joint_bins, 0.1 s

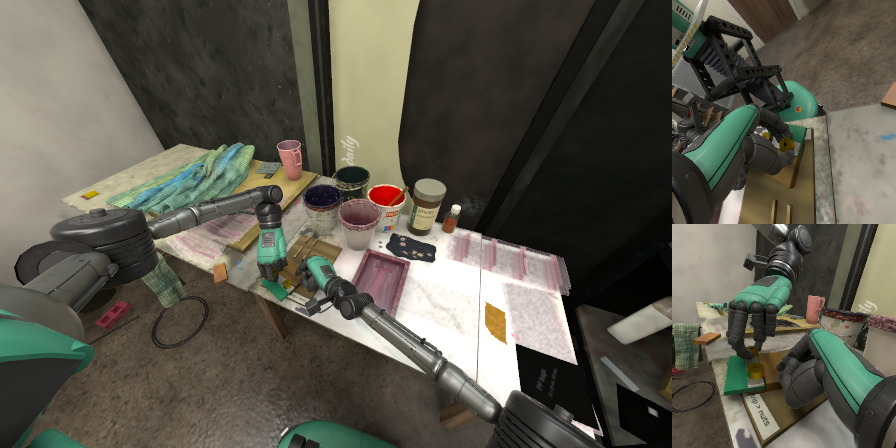R joints 40 -1 -71 59 64 1 -1, 469 260 33, 7 72 -69, 76 41 51, 0, tips 21 44 80, 17 52 126, 6 44 75, -10 40 66, -22 38 60. L joints 71 45 -83 59 100 -100 -149, 455 330 46, 2 -3 -100, 95 31 1, 16, tips 14 -32 124, 24 -63 125, 6 -64 125, -10 -43 56, -22 -41 51. Torso joints 240. Base. Camera 138 24 597, 69 23 -69, 29 -96 -4

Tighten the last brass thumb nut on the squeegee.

128 128 128 128 128 128 128 0 128 128 128 128 127 128 128 128 128 128 128 128 128 128 128 128 128 128 128 128 128 128 4 127 132 130 128 126 129 128 126 129 128 128 128 128 128 128 128 128 128 128
